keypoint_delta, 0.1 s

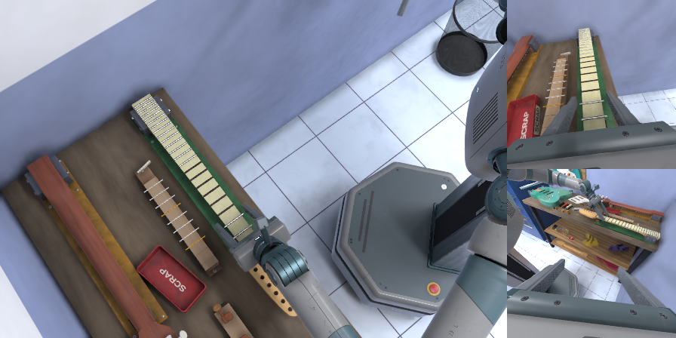R 293 1038 838, -30 67 -68, -87 9 48, 128. L -44 1250 355, -45 67 59, 80 0 60, 72. Base. Camera 1318, 0 93 36, 100 0 0

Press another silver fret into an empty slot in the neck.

R500500500500500500500500500 L499500500505500502497500498 B500500500
